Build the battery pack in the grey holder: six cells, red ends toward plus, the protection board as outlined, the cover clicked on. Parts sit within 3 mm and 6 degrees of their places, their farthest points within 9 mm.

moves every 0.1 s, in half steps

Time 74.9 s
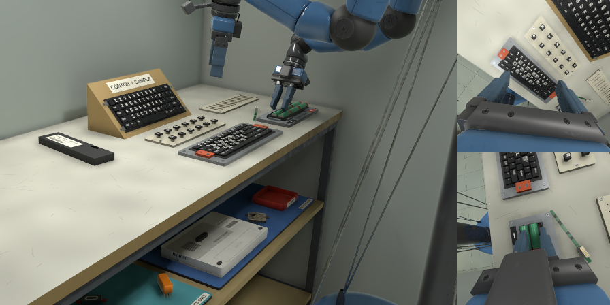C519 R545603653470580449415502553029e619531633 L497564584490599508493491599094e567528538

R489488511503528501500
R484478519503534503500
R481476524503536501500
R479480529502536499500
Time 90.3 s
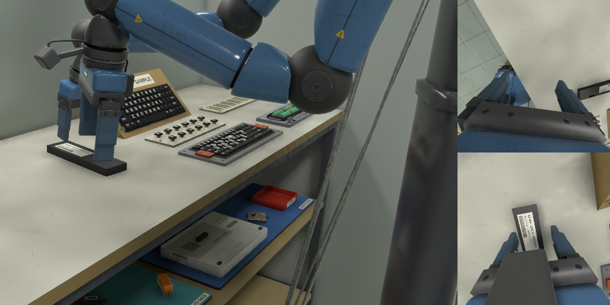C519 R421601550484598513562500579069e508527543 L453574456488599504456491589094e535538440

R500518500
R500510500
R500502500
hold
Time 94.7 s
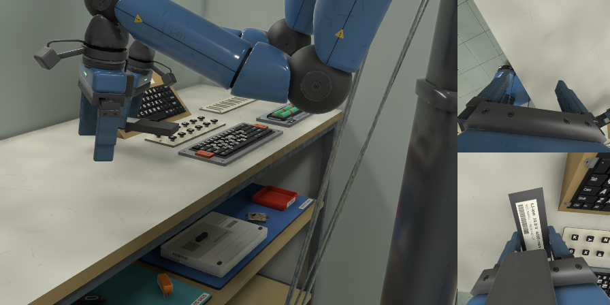C519 R447595567479598504522500598057e536539548 L452574456488599504456491589094e535538440

R578486575500474498500
R580488575502476498500
R580490575502478500500
R580494575500478500500
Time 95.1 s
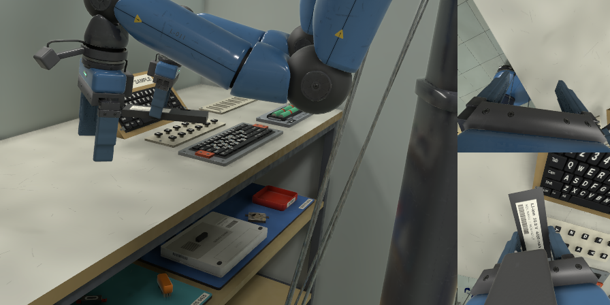C519 R465593583479598500503500600057e548541548 L452574456488599504456491589094e535538440

R578494575500476498500
R580496575502476498500
R580496575502478500500
R580496575500478500500
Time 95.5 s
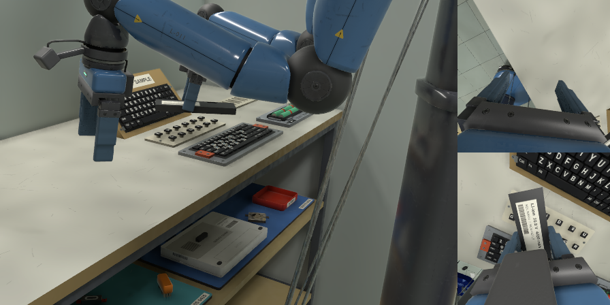C519 R482592600478598497486500599057e553541547 L452574456488599504456491589094e535538440

R580498575500478498500
R580500577502478498500
R578500577502478498500
R580500577500478498500
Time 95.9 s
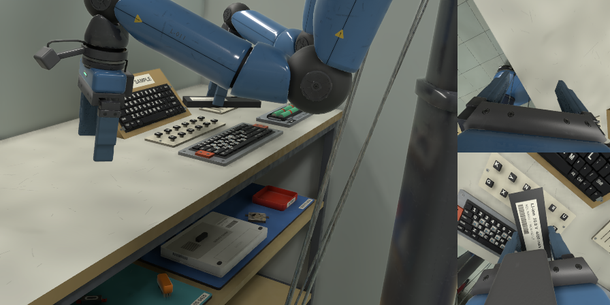C519 R499592616480598493469500595057e553541551 L452574456488599504456491589094e535538440

R580502577500478498500
R580502577502478498500
R580502577502478498500
R580504577500476498500
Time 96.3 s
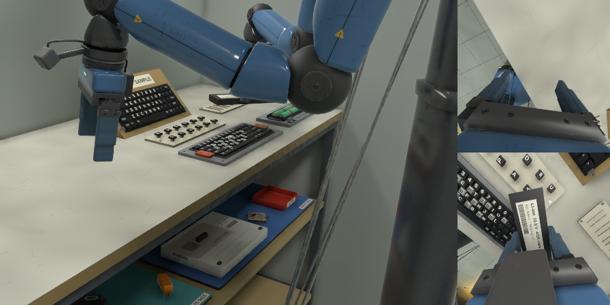C519 R517592632481598490453500588057e552540560 L452574456488599504456491589094e535538440

R580504577500476500500
R580504575500474500500
R582506575502474498500
R582508577502472498500
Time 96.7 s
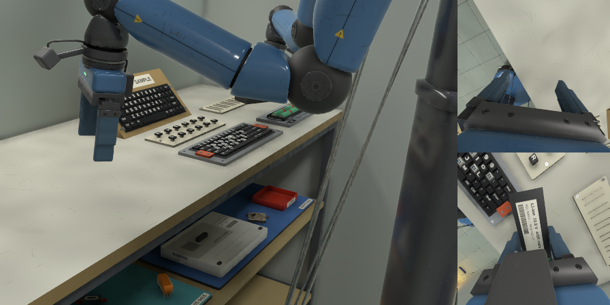C519 R535594649483598487437500578057e553536575 L452574456488599504456491589094e535538440

R580510575502470498500
R578510573502468498500
R570512564500466500500
R556514550500464500500
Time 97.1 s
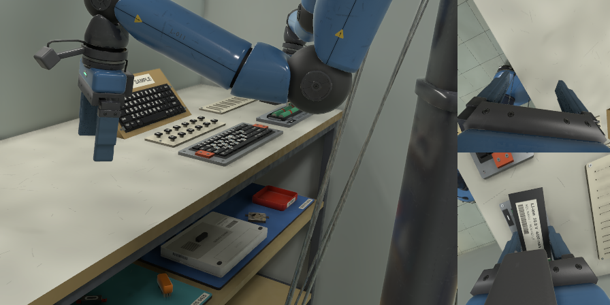C519 R551597664487598482419500559057e557527593 L452574456488599504456491589094e535538440

R537514531502470498500
R518514513502482498500
R504514502502490500500
R500514500
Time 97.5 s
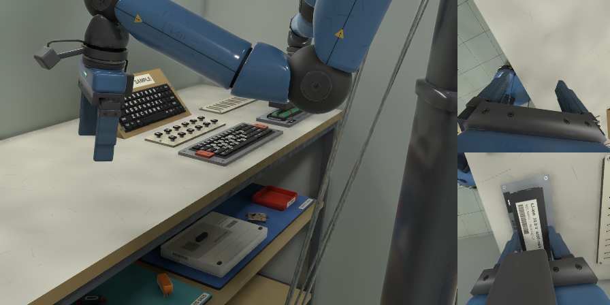C519 R554600667490598482412500548057e559522600 L452574456488599504456491589094e535538440

R500510500
R500506500
hold
hold
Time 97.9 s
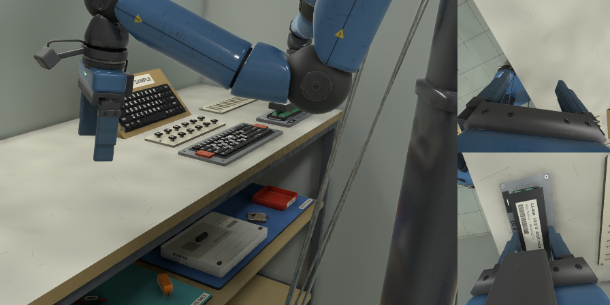C519 R555601667490598482413499548057e559522600 L452574456488599504456491589094e535538440

hold
hold
hold
hold
R500502496500500498500
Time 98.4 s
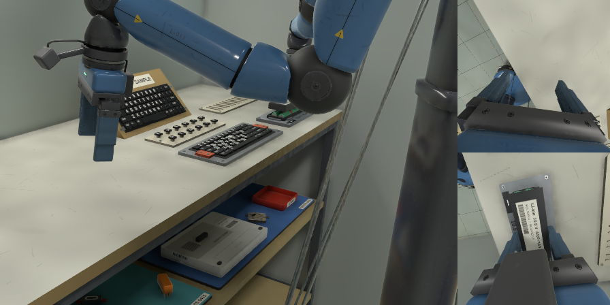C519 R554601666490598482413500548057e559522600 L452574456488599504456491589094e535538440

R498506494
R498510496
R500512498
R500512500502500500500
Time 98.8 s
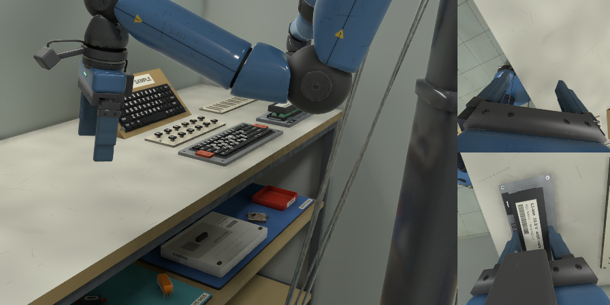C519 R554603666490598482413500548057e558522600 L452574456488599504456491589094e535538440

R502514500
R502516500
R500516500
R500518500
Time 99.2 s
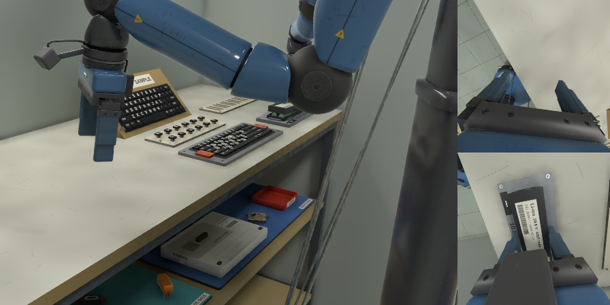C519 R554605666490598482413500549057e559521601 L452574456488599504456491589094e535538440

R500524498
R500532498
R500538498
R500538498
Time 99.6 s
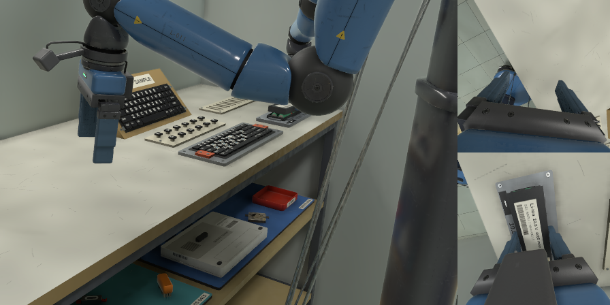C519 R554606666491598483413500549058e559520602 L452574455488599504456491589094e535538440

hold
hold
R498530496
hold
R500520498500498498500
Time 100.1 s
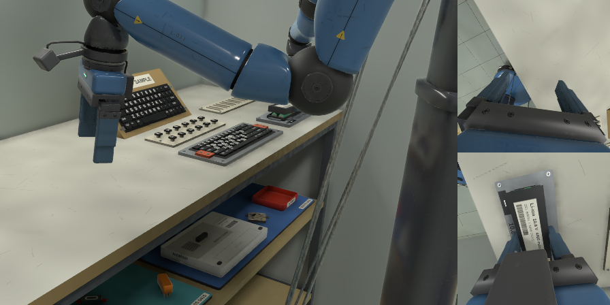C519 R554606666490598483413500549058e559520602 L453574455488599504456491589094e535538440

R500510498504498498500
R500490500508500494500
R500472500510500492500
R500474498508500496500
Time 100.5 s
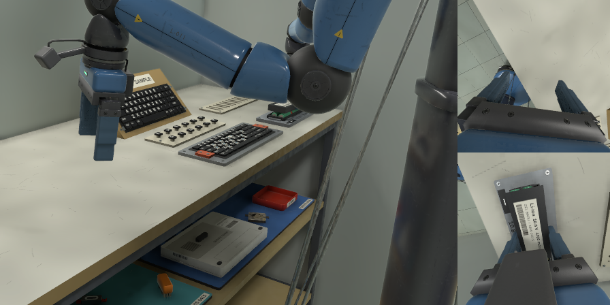C519 R554604667494599488413500549057e558526595 L452574456488599504456491589094e535538440

R500488496504500498500
R502496498
hold
hold
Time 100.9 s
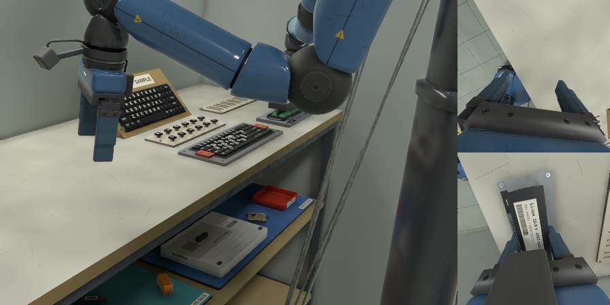C519 R554602666494599490413500549057e558527594 L452574455488599504456491589094e535538440

hold
hold
hold
R500498498
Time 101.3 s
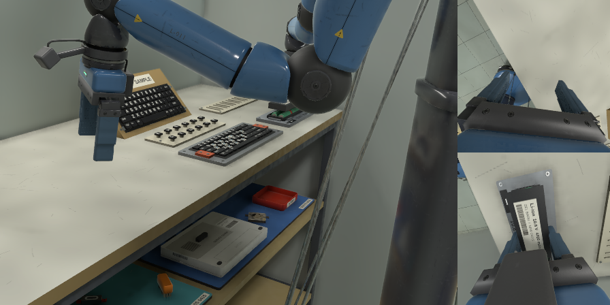C519 R554602666494599490413500549057e558526594 L452574456488599504456491589094e535538440

hold
hold
hold
R500506500502500500500
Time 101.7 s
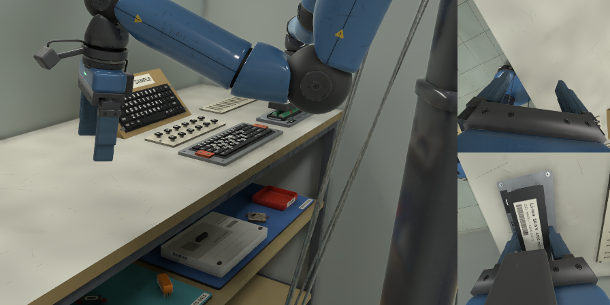C519 R554602666494599490413500549057e558526594 L452574456488599504456491589094e535538440

R500510500
R500512498500500496500
R500512500496500494500
R500512500496500494500
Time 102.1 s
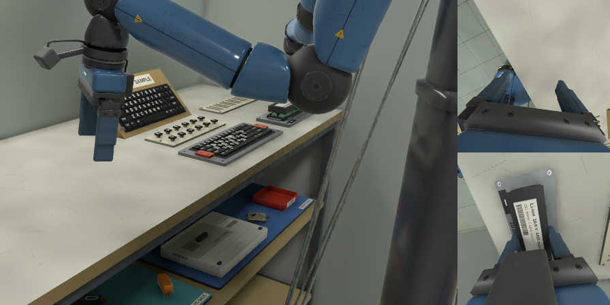C519 R554605666497599489413502549057e557526595 L452574456488599504456491589094e535538440

R500512502498500496500
R502512500
R502508498
R502508496506500502500
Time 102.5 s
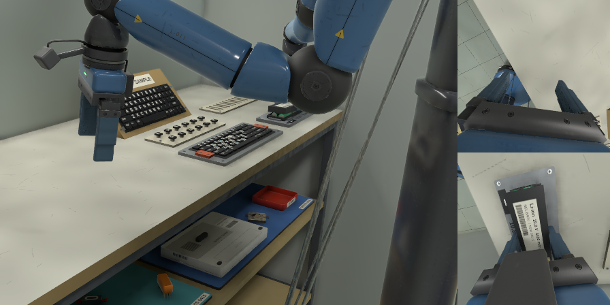C519 R555606666498599487413504549057e557524597 L452574456488599504456491589094e535538440

R500512498508500504500
R500518500506500502500
R500524500504500500500
R500532500504500500500
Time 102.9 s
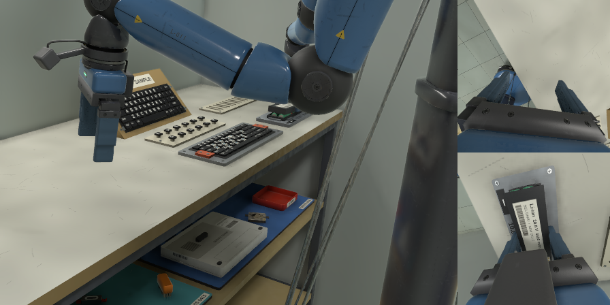C519 R555606666495599491413500549057e557525596 L453574455488599504456491589094e535538440

R500538498
R500540498
hold
hold
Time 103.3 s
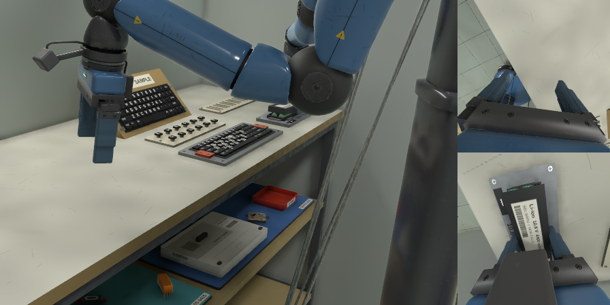C519 R555608666495600493413500549058e557525596 L452574455488599504456491589094e535538440

hold
R500518498500500500500
R500508498504500498500
R500488498508500494500
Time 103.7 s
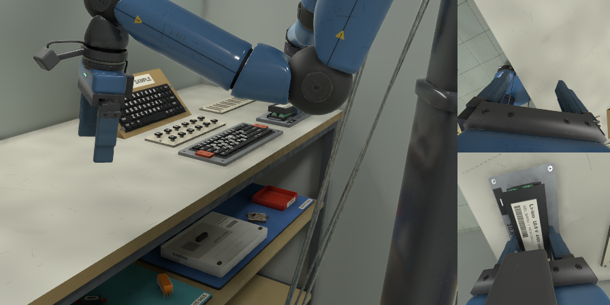C519 R555608666495600494413499549057e557527594 L452574456488599504456491589094e535538440

R500470498512500492500 L500498502
R500472498
R500486496504500498500
hold
